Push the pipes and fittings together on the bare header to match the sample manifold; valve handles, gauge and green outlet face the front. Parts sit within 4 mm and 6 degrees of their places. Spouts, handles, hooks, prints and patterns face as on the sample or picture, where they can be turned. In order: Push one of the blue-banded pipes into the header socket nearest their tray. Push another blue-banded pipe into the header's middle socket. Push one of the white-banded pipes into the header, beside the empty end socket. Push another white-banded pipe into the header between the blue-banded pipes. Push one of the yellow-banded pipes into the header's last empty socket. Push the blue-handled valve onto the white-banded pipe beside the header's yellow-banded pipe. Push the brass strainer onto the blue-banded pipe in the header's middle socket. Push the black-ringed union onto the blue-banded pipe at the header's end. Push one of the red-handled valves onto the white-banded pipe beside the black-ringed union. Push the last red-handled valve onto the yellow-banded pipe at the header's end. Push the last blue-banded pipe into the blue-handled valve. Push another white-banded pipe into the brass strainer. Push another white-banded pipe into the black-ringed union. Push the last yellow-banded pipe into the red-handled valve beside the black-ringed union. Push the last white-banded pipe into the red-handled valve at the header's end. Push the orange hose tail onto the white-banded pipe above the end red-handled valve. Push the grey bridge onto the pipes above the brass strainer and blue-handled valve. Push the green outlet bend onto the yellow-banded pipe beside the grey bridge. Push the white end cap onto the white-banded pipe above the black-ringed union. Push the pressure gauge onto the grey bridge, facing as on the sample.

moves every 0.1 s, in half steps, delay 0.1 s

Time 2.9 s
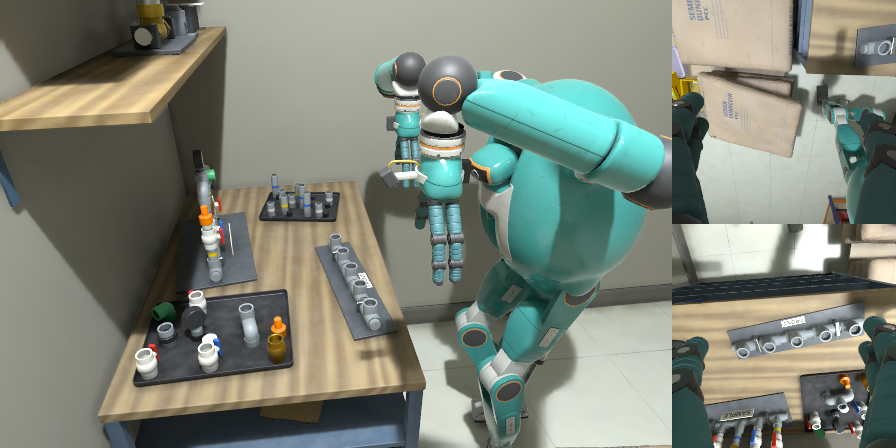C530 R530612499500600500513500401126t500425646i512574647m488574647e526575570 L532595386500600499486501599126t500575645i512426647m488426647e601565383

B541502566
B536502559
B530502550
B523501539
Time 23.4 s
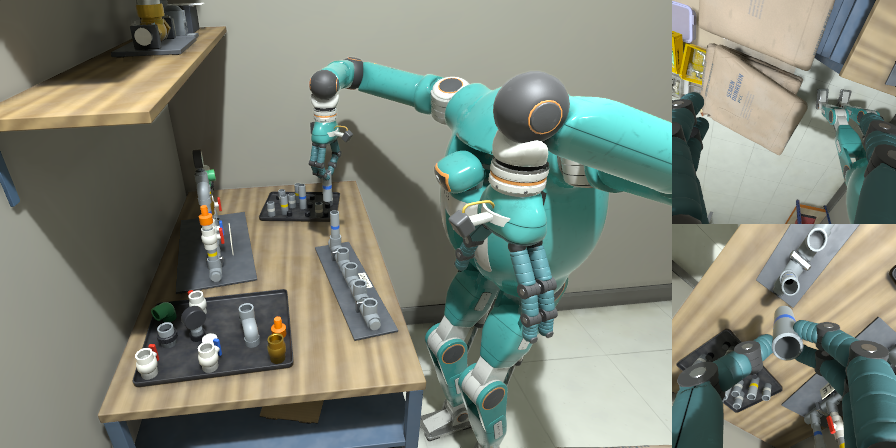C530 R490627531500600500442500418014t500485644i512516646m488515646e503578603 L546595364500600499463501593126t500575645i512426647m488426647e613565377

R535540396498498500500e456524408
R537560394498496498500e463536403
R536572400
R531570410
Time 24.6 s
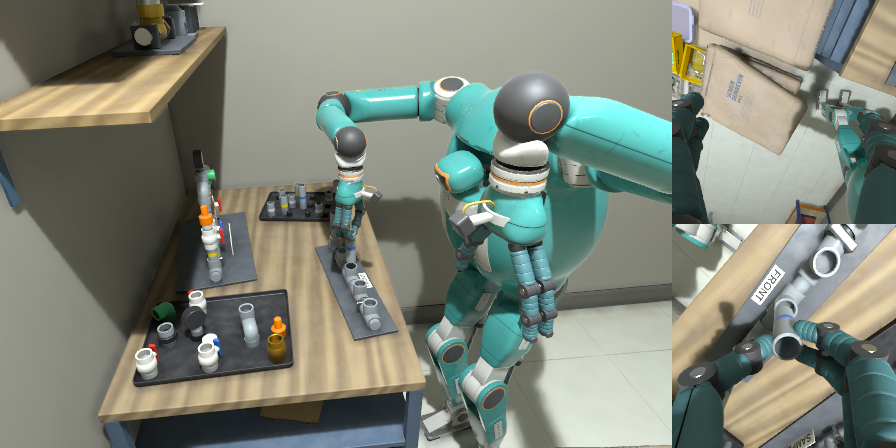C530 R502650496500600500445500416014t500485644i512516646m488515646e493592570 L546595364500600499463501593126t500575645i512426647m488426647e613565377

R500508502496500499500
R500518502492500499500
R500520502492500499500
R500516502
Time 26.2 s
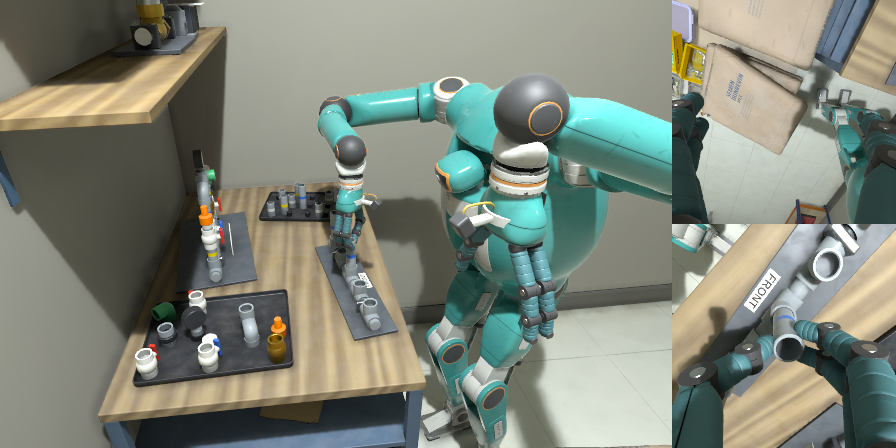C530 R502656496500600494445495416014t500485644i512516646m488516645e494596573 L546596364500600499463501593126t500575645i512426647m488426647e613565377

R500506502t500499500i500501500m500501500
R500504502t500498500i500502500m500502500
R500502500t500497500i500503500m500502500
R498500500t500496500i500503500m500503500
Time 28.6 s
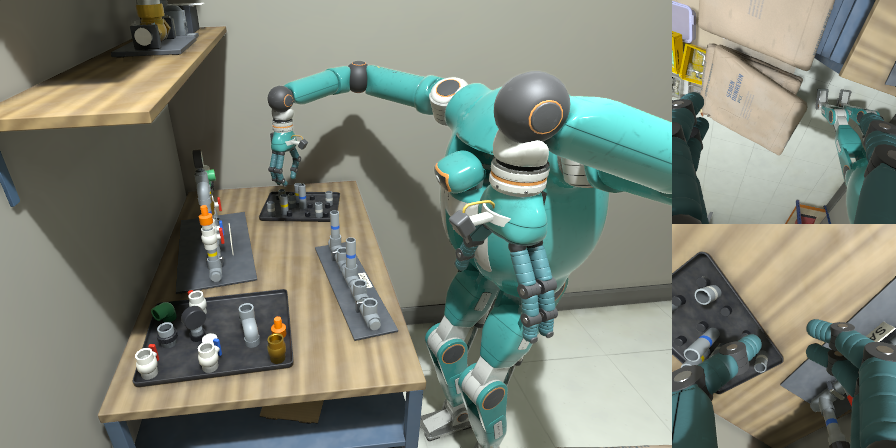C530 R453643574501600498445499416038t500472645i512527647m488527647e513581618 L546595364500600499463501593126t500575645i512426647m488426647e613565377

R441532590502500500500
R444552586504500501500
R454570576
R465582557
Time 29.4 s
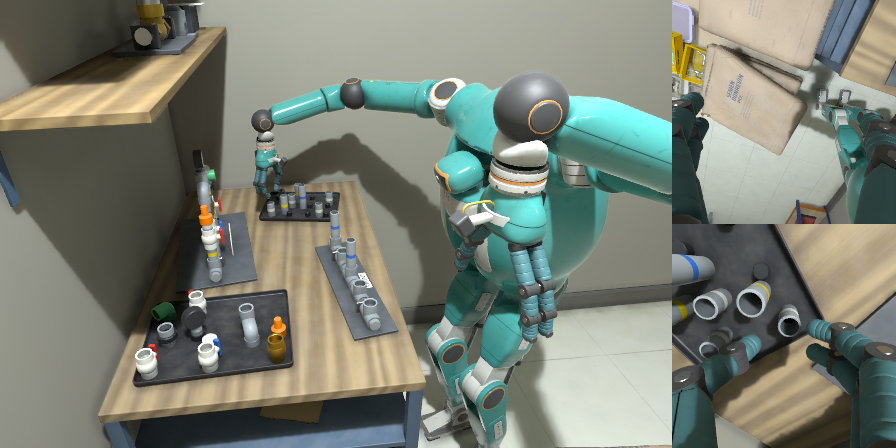C530 R439668598501600500445501416038t500472645i512527647m488527647e509593614 L546596364500600499463501593126t500575645i512426647m488426647e613565377

R500514498
hold
hold
hold
R498512500
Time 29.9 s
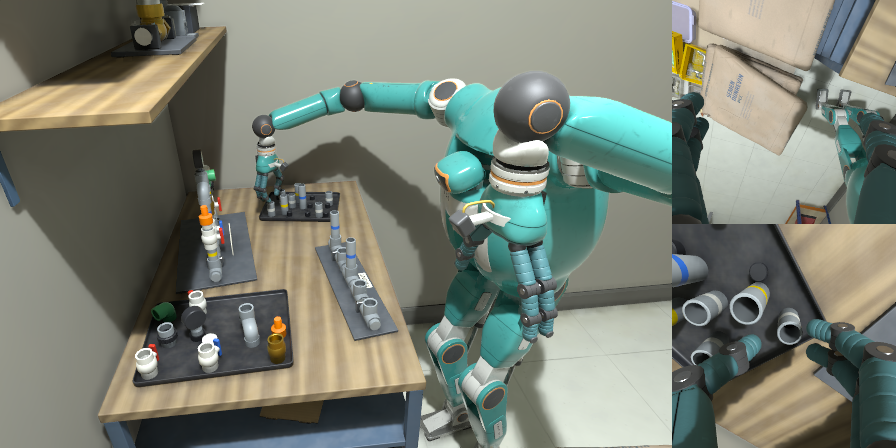C530 R439670598500600500445500416038t500472645i512527647m488527647e509594614 L546595364500600499463501593126t500575645i512426647m488426647e613565377

R496524499
R496528497
R496524497500500502500
R498518500
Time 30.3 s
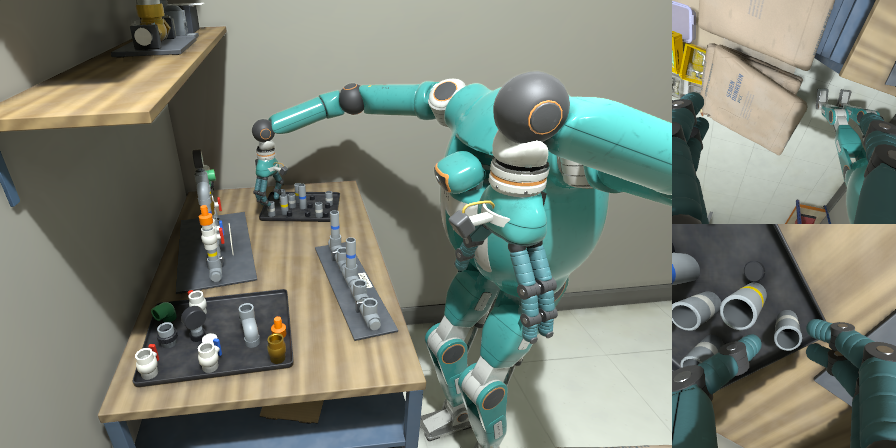C530 R438675597500600500445500416038t500472645i512527647m488527647e508597612 L546595364500600499463501593126t500575645i512426647m488426647e613565377

R500514500
R500508500
hold
hold
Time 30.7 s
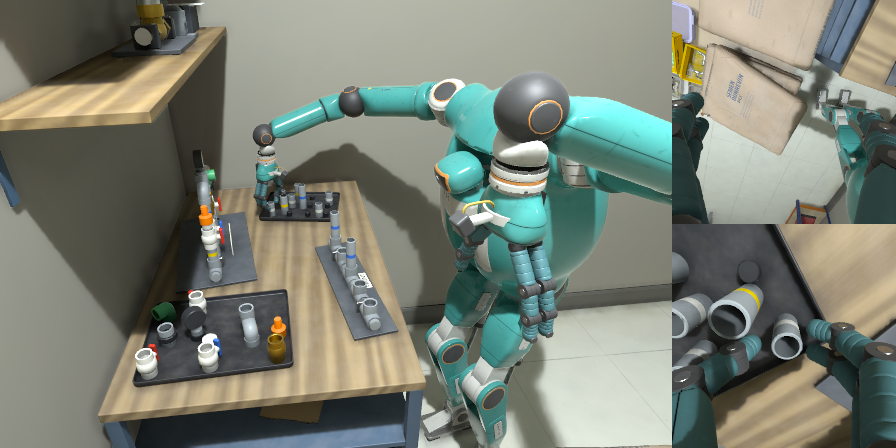C530 R438677597500600500445500416038t500472645i512527647m488527647e508598612 L546595364500600499463501593126t500575645i512426647m488426647e613565377

Rt500504500i500495500m500495500
Rt500512500i500488500m500488500
Ri500488500m500487500
Rt500511500i500489500m500489500
Rt500507498i500494498m500494498
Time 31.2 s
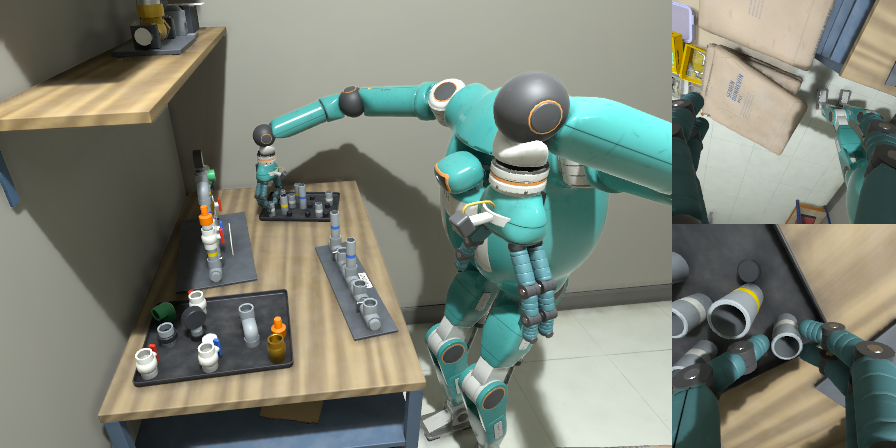C530 R438677597500600500445500416018t500481646i512517647m488516647e508598612 L546595364500600499463501593126t500575645i512426647m488426647e613565377

Rt500518491i500486493m500487493
Rt500528484i500477489m500478489
Rt500529483i500476489m500478489
Rt500529483i500475488m500477489
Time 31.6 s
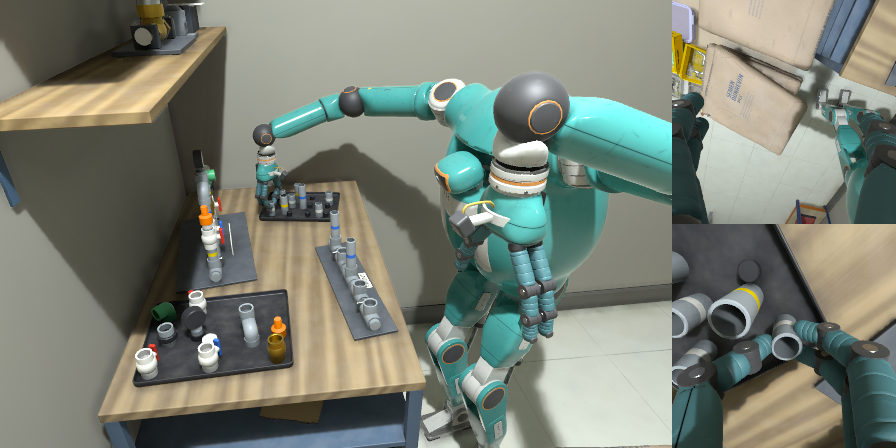C530 R438677597500600500445500416014t500484644i512516646m488515646e508598612 L546595364500600499463501593126t500575645i512426647m488426647e613565377

Rt500528484
hold
Ri500474488
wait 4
R500498500
R500488500
R500474500
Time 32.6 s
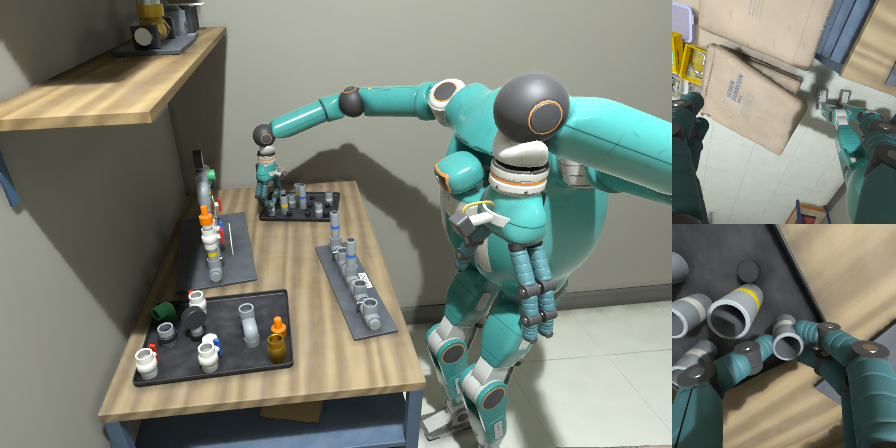C530 R438677597500600500445500416013t500485644i512516646m488515646e508598612 L546595364500600499463501593126t500575645i512426647m488426647e613565377

R502450500
R505428495
R511410480
R522402461
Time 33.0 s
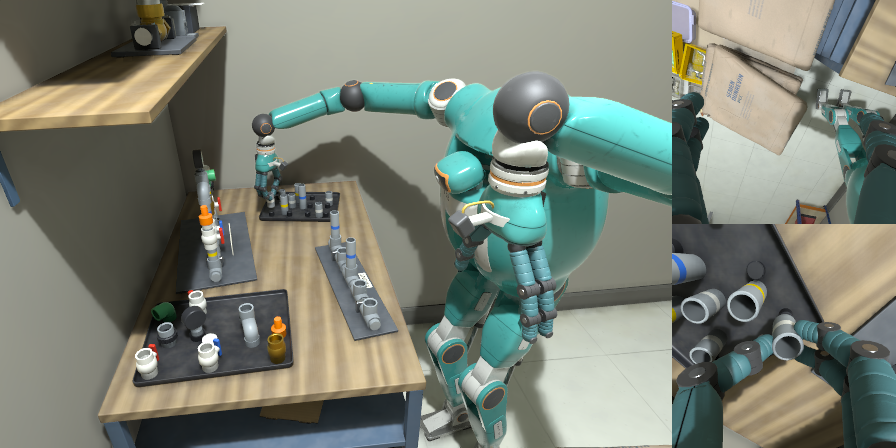C530 R439664596499600500445500416013t500485644i512516646m488515646e510590615 L546595364500600499463501593126t500575645i512426647m488426647e613565377

R536402437500502498500e510448512
R547406418
R553420407500502500500
R556440404500504500500
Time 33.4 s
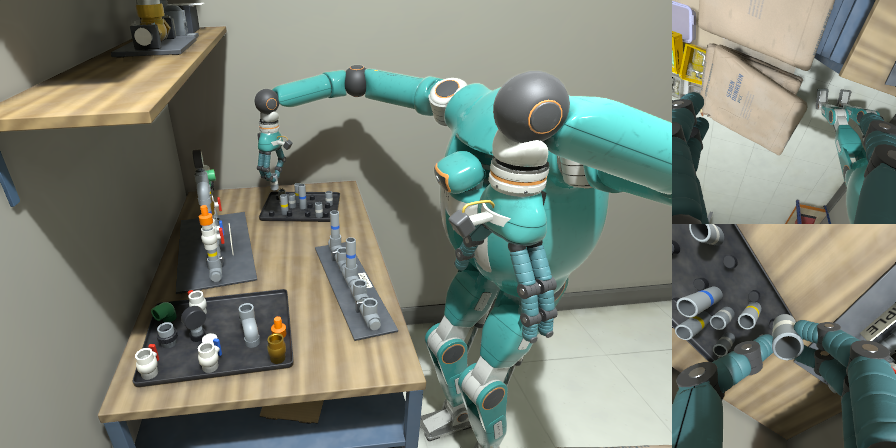C530 R449641578499600500444500417013t500485644i512516646m488515646e512581618 L546595364500600499463501593126t500575645i512426647m488426647e613565377

R555466406
R555486406498502498500
R556496404498502498500e482498475
R556498404498502500500
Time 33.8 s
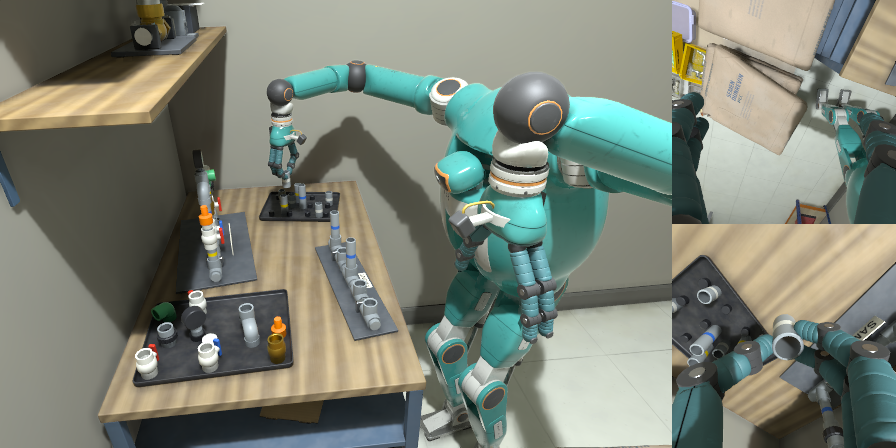C530 R461637557500600501443500418013t500485644i512516646m488515646e509579614 L546595364500600499463501593126t500575645i512426647m488426647e613565377

R556498404498502500500
R555502406500504498500
R554500403
R554500403498502500500
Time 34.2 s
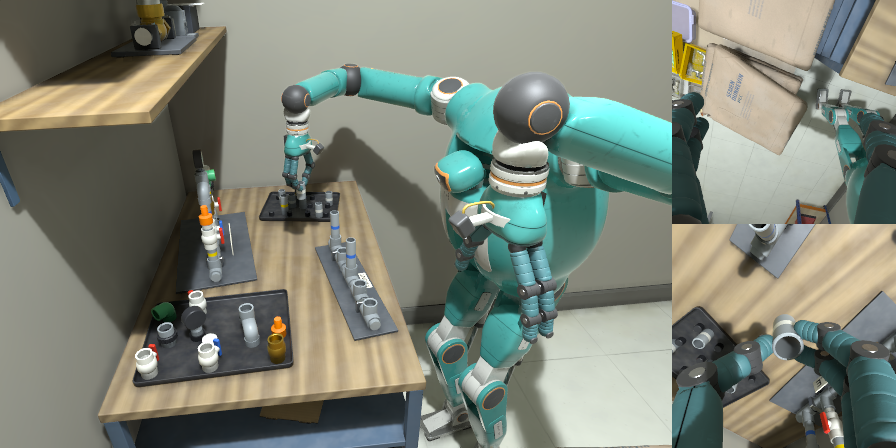C530 R473636536499600501441500419013t500485644i512516646m488515646e503582604 L546595364500600499463501593126t500575645i512426647m488426647e613565377

R555502406498502500500
R555500406500502500500e469504428
R555500406500502500500
R556500404498502500500
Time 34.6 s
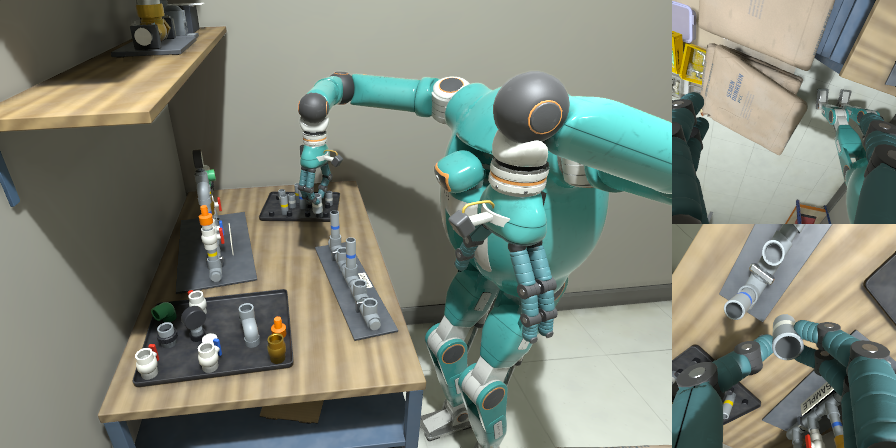C530 R485637515499600501440500420013t500485644i512516646m488515646e496583588 L546596364500600499463501593126t500575645i512426647m488426647e613565377

R556500404498504500500
R555502406t500527486i500473487
R555512406500502498500
R553528407
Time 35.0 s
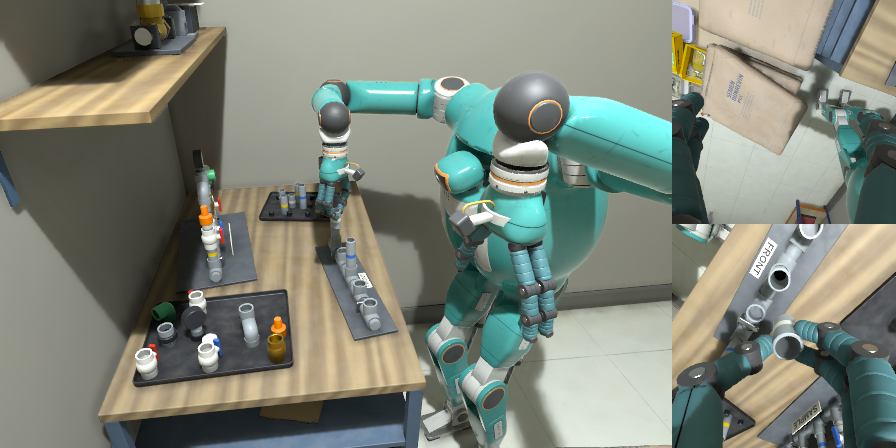C530 R496637496499600500438500421013t500485644i512516646m488515646e493586567 L546595364500600499463501593126t500575645i512426647m488426647e613565377

R548550416498502500500
R539568431e507532432
R525574457
R512568478
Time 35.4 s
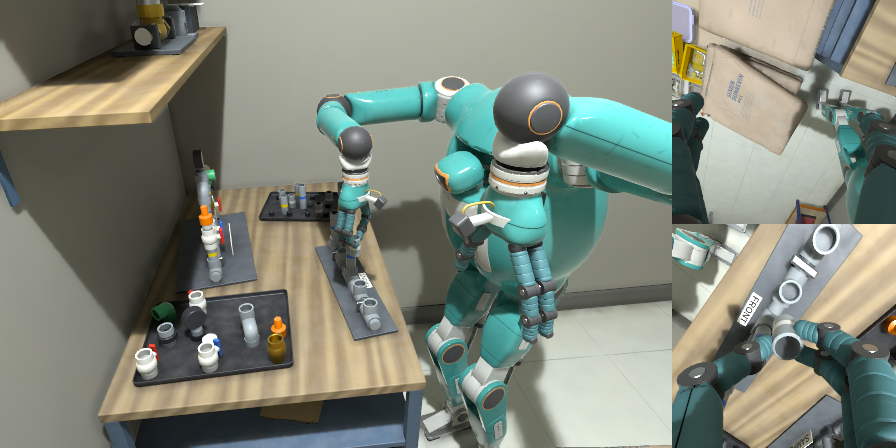C530 R505649479500600500437500422013t500485644i512516646m488514646e494593552 L546596364500600499463501593126t500575645i512426647m488426647e613565377

R506550491500502500500
R502532498
hold
R500504500
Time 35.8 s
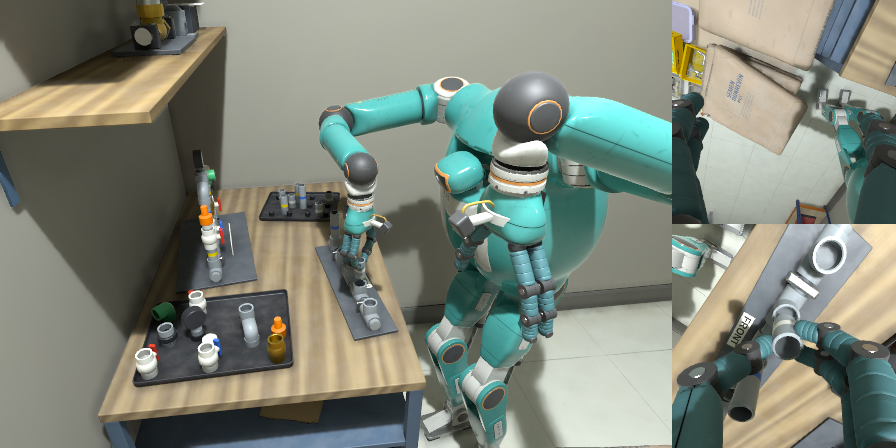C530 R506659478500600501436500423013t500485644i512516646m488514646e494597551 L546595364500600499463501593126t500575645i512426647m488426647e613565377

R500500500
hold
R500502500498498500500
R500510500494498501500
R500518500489500502500
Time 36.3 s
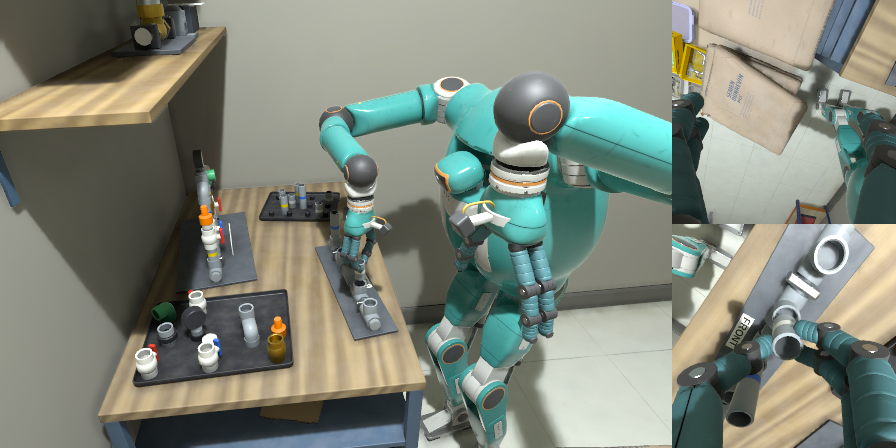C530 R506660477500600499437499422013t500485644i512516646m488514646e494598552 L546595364500600499463501593126t500575645i512426647m488426647e613565377

R500518500
R500516500
R500514500
R500516500
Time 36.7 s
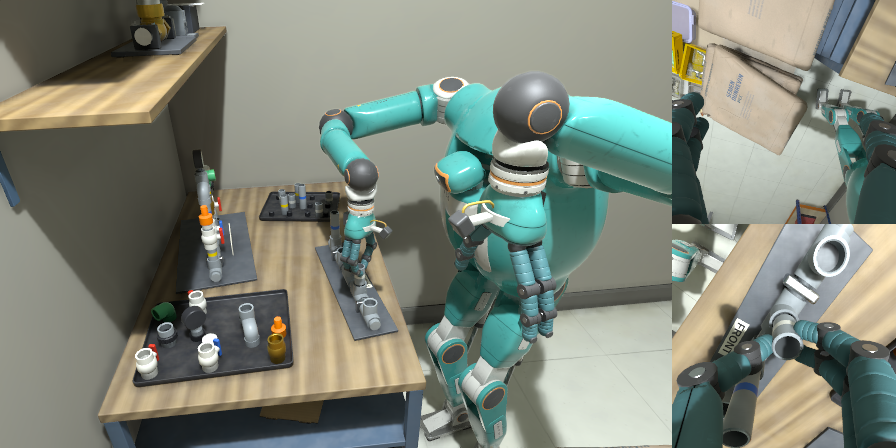C530 R506663477499600495437495423013t500485644i512516646m488514646e495600553 L546595364500600499463501593126t500575645i512426647m488426647e613565377

R502520502
R501526504500500500500
R499528504
R499530504t500528484i500476489
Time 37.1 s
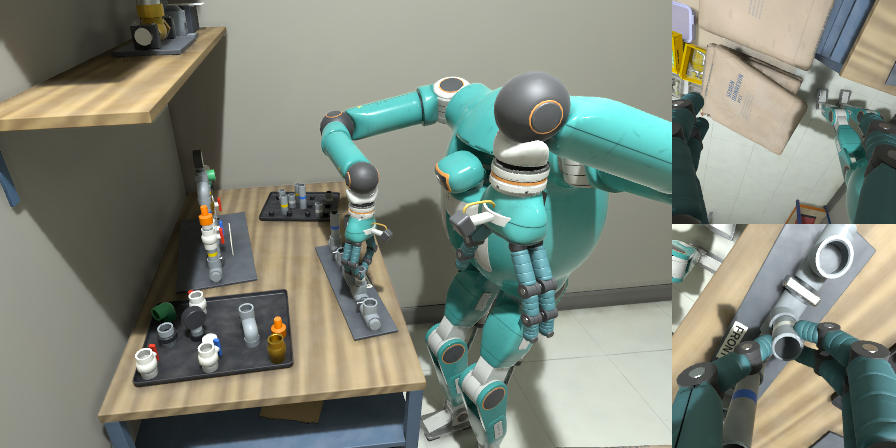C530 R507665477498600494437494422013t500484644i512516646m488514645e495601554 L546595364500600499463501593126t500575645i512426647m488426647e613565377

hold
hold
hold
hold
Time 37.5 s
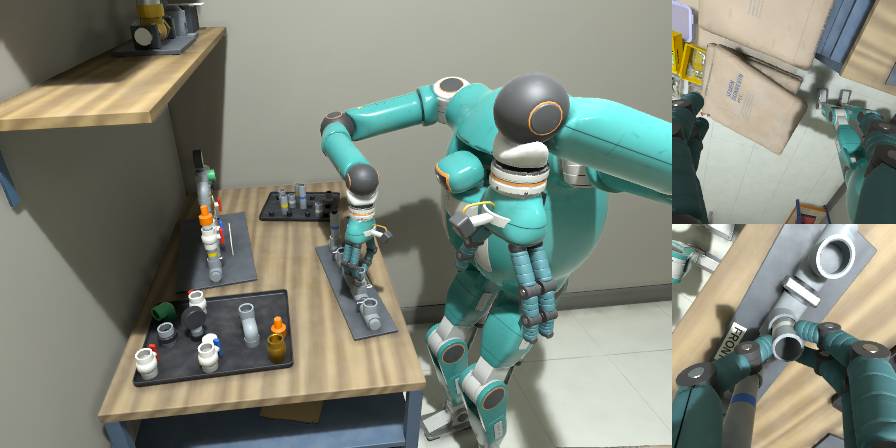C530 R507666477498600494437494422013t500485643i512516646m488514645e495602554 L546596364500600499463501593126t500575645i512426647m488426647e613565377

R500516502t500521490i500481493m500483493
R500510502t500508497i500493498m500494498
R500506500t500499500i500501500m500501500
R500504500t500498500i500502500m500502500
Rt500498500i500503500m500503500
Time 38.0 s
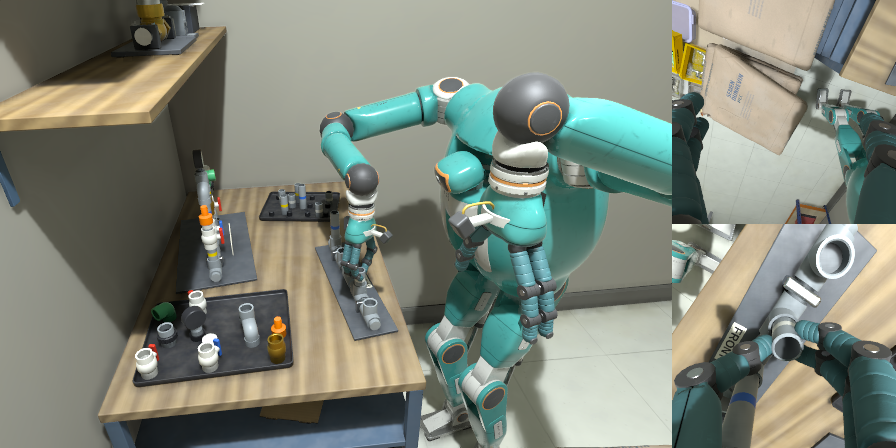C530 R506666477498600494437495422017t500483644i512517646m488516645e495602553 L546596364500600499463501593126t500575645i512426647m488426647e613565377

R500500502t500497500i500504500m500504500
R500490500t500491501i500509500m500510501
R498472502t500491501i500510500m500511501
R494446511t500494501i500506500m500507501
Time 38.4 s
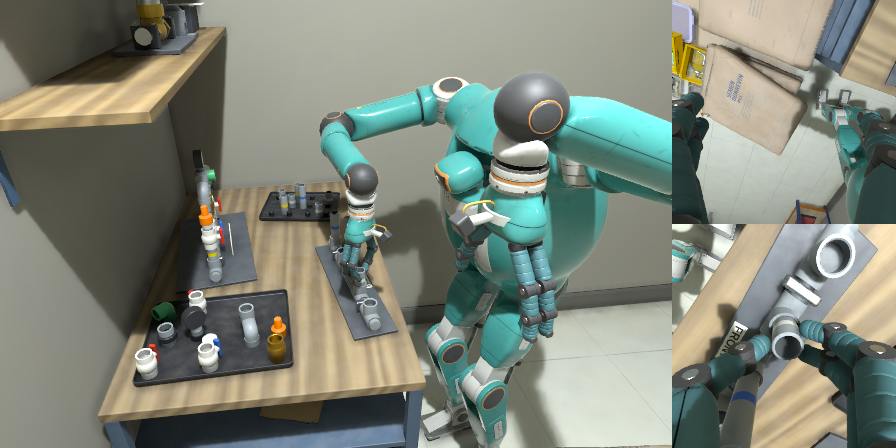C530 R506664477498600495437495422029t500477644i512524646m488522646e494600554 L546595364500600499463501593126t500575645i512426647m488426647e613565377

R490424525i500502501
R480420549i500499500e490448551
R468432574i500499500e494452576
R459454593t500499501
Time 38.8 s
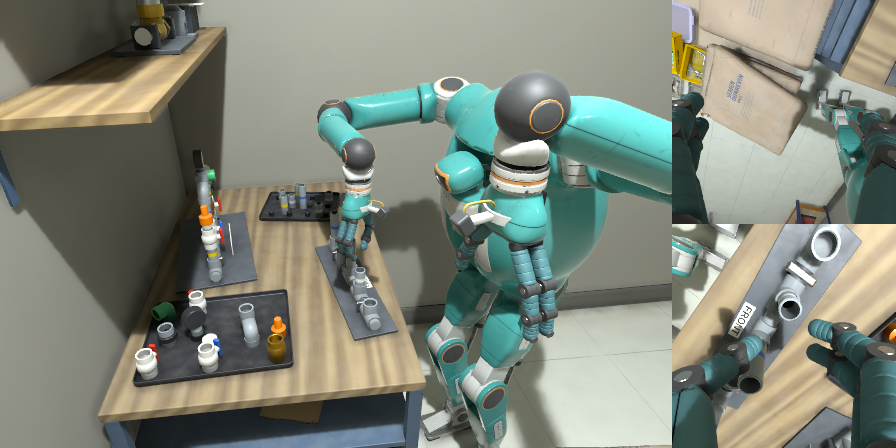C530 R502646488498600494437494423037t500473645i512527647m488527646e493590565 L546595364500600499463501593126t500575645i512426647m488426647e613565377

R455478604502500498500
R453496606
R453500606
R453502606502500500500
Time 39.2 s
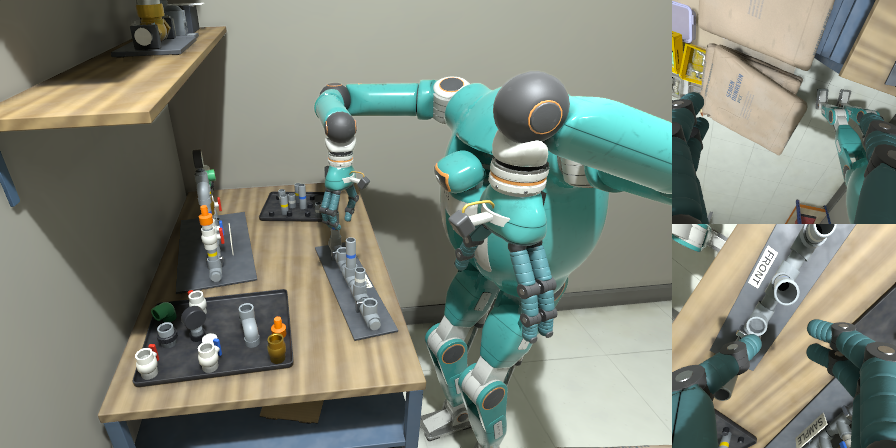C530 R493643508499600495437495423038t500472646i512527647m488527646e496587588 L546595364500600499463501593126t500575645i512426647m488426647e613565377

R453500606
R453500606e539476585
R453502604504500499500
R453502606
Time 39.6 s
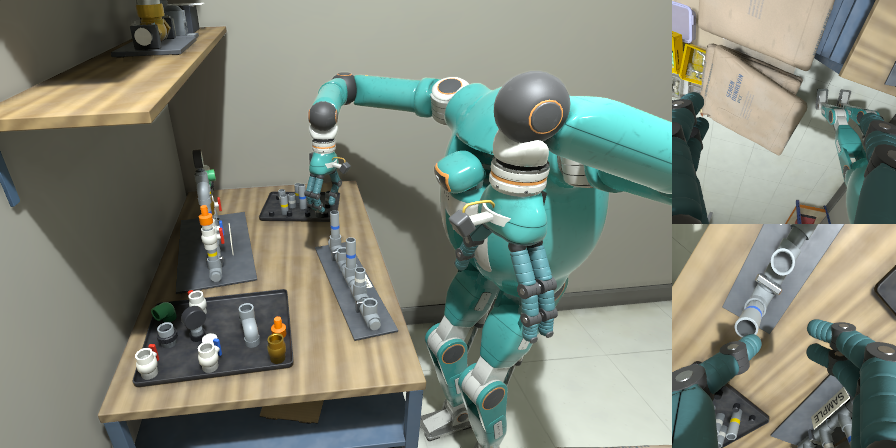C530 R483643532499600496437496422038t500472646i512527647m488527646e504583607 L546595364500600499463501593126t500575645i512426647m488426647e613565377

R453500606
R455502604
R455502604502500500500
R453502606
